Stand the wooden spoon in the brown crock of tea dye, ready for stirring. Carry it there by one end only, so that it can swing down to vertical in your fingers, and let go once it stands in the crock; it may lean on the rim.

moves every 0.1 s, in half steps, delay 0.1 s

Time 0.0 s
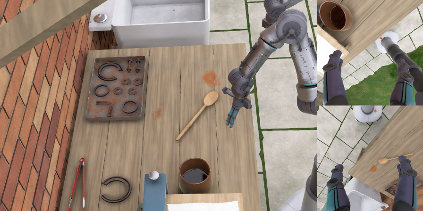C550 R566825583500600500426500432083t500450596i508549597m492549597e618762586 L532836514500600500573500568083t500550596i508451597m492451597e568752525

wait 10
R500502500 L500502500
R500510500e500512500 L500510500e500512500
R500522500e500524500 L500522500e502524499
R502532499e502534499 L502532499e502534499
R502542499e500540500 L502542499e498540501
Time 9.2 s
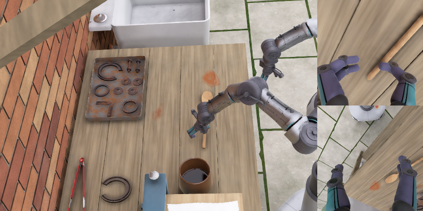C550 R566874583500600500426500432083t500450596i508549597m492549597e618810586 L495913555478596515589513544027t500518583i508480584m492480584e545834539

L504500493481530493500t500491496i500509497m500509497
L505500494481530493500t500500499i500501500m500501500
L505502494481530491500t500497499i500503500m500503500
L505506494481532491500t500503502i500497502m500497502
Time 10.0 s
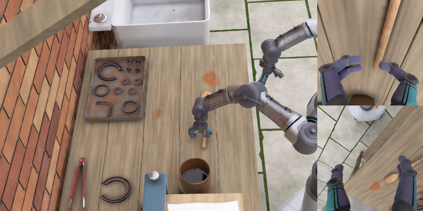C550 R566874583500600500426500432083t500450596i508549597m492549597e618810586 L498915552493599493600506492024t500518584i508483585m492483585e545842541

L505512494486522494500
L503510497491516496500
L502508499493510498500
L502504499498506499500
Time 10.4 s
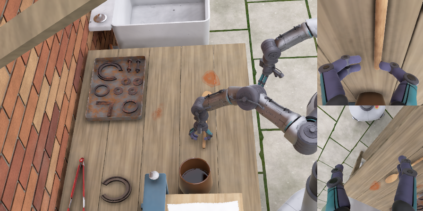C550 R566874583500600500426500432083t500450596i508549597m492549597e618810586 L498917551495599484597501477025t500519584i508482585m492482585e545846541

hold
hold
hold
L502500499500496500500
L505504496500492500500
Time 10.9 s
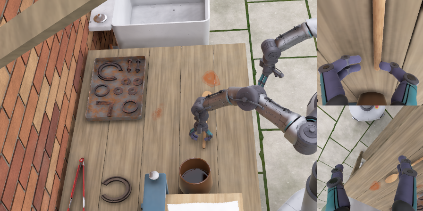C550 R566874583500600500426500432083t500450596i508549597m492549597e618810586 L499918551495599484597500475025t500519584i508482585m492482585e545846541

L509506495500490500500
L509506495500488500500
L510504497500488500500e507506508
L509506495498488501500
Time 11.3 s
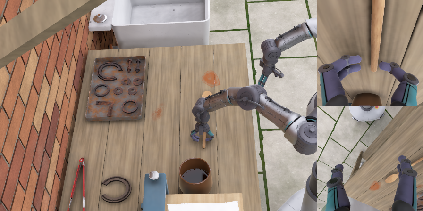C550 R566874583500600500426500432083t500450596i508549597m492549597e618810586 L500919550497599483598500482025t500519584i508482585m492482585e545846542

L505506496498492501500
L502508499
L502512499
L502512499
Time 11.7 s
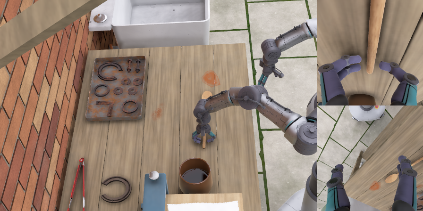C550 R566874583500600500426500432083t500450596i508549597m492549597e618810586 L501921550497598482599500488025t500519584i508482585m492482585e546848543

L500510500
L500510500
L500512500i500499501
L500498500
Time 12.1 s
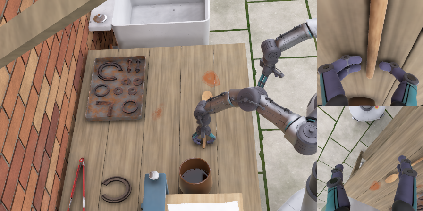C550 R566874583500600500426500432083t500450596i508549597m492549597e618810586 L501923550497598482599501488025t500518584i508483583m492482585e546849542

hold
L500500500
hold
Li500499502
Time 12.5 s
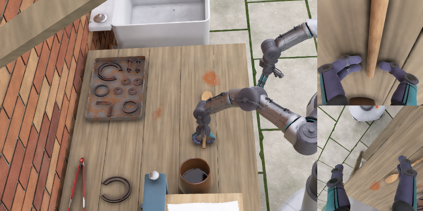C550 R566874583500600500426500432083t500450596i508549597m492549597e618810586 L501922550497598482599501488025t500519584i508482584m492482585e546849542

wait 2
Li500498502
L502502499t500498500i500501501m500502500
Lt500495500i500505501m500505500
Lm500505500
Lm500505500
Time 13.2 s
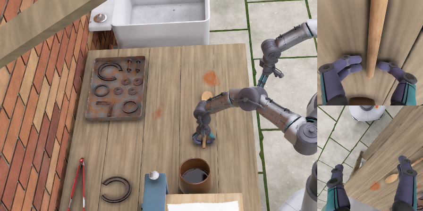C550 R566874583500600500426500432083t500450596i508549597m492549597e618810586 L501922550497598482599501488020t500516584i508484584m492484585e546849542

Lt500498500i500505501m500505500
Lt500498500i500504501m500505500
Lt500497500i500504501m500505500
Lt500497500i500504501m500505500
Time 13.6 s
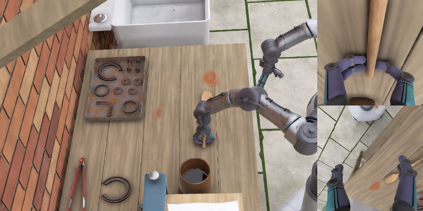C550 R566874583500600500426500432083t500450596i508549597m492549597e618810586 L501922550497598482599501488012t500513584i508489584m492490585e546849542

Lt500500499i500504501m500502500
Lt500501499i500504500m500500499
Lt500498498i500500499m500502498
Lt500495497i500501499m500504497
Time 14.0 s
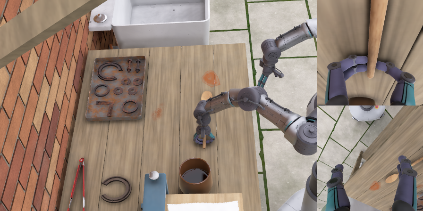C550 R566874583500600500426500432083t500450596i508549597m492549597e618810586 L501922550497598482599501488011t500513584i508492584m492491585e546849542

Lt500493496i500503498m500506497
Lt500494497
Lt500495498i500504499
hold
